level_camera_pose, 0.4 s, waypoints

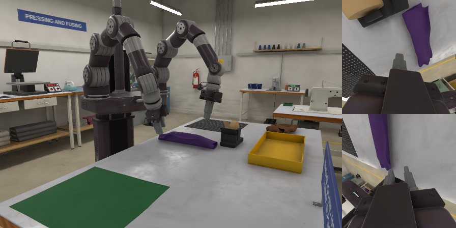R -44 243 971, 18 86 49, -23 52 -82, 29. L 171 220 1106, -19 98 -10, -88 -21 -43, 0. Base. Camera 1195, 0 19 98, 100 0 0
R489561493518586549477552418029 L543555527481598490412479457000 B500500500

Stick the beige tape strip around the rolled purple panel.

L543555526 B534401632
